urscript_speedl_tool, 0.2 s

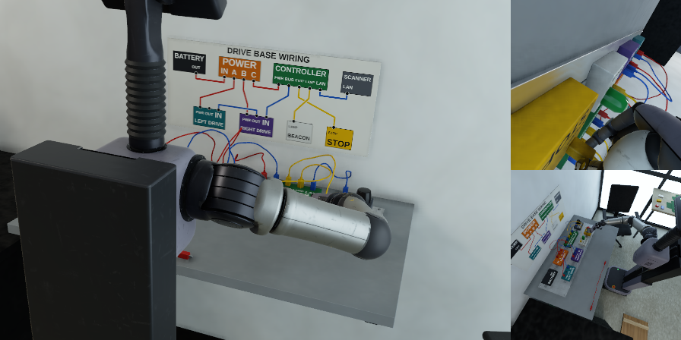R 230 674 1384, 31 42 85, -94 3 33, 5, tips 11 28 104, 13 52 106, 6 38 53, -8 36 47. Base. Camera 735, 2 38 92, 100 -5 0

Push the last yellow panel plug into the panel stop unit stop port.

speedl(in_tool([0.000, 0.000, 0.000, 0.00, 0.00, 0.00]), a=5)
rq_move(227)
set_thumb([0.000, -0.017, 0.001])
set_index([-0.001, 0.018, 0.002])
set_middle([0.000, 0.000, 0.000])
set_ring([0.000, 0.000, 0.000])
set_base([0.000, 0.000, 0.00])
